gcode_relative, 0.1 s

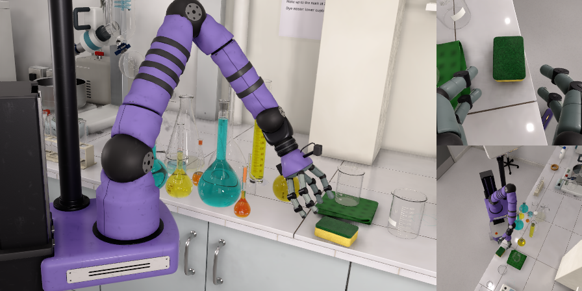R 537 -39 75, 36 -50 -79, -81 -58 -1, 86, tips 19 -51 146, 18 51 147, -18 51 147, -18 -51 147. Camera -88 -985 601, 32 89 -33, 94 -33 5

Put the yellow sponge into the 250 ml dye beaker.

G91 G1 X5.3 Y-7.7 Z-10.5 A0.0 B0.0 C0.0 S86.5
